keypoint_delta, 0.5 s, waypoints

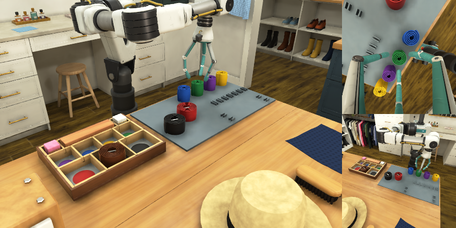R 111 451 1115, -8 99 -7, -67 0 75, 66, tips 0 -40 200, 34 20 200, -34 20 200. Base. Camera 543, 0 49 87, 100 1 0

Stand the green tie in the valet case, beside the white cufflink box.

R500504500504500498498500505t500500500i500500500m500500500 B500500500
